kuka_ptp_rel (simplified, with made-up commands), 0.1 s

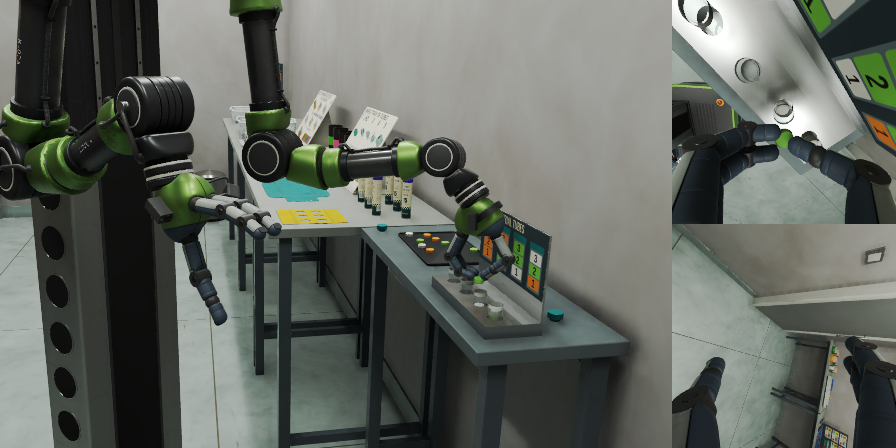R joints 9 -25 141 0 -99 0, 429 -274 230, 83 -13 -54, 53 -8 84, 126, tips 0 -75 146, 12 74 147, -12 74 147. L joints 10 -1 101 10 -57 166, 538 288 78, 7 0 -100, 100 -2 7, 7, tips 0 12 129, 12 -12 131, -12 -12 131. Torso joints 768. Base. Camera 894 -847 484, -49 83 -26, 86 51 3

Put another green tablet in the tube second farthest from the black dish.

R: PTP_REL {A1 0.01, A2 -0.05, A3 0.04, A4 0.00, A5 0.02, A6 -0.01}
L: PTP_REL {A1 0.44, A2 -0.03, A3 -0.36, A4 0.39, A5 0.32, A6 -0.58}
L: GRIP(0.0)
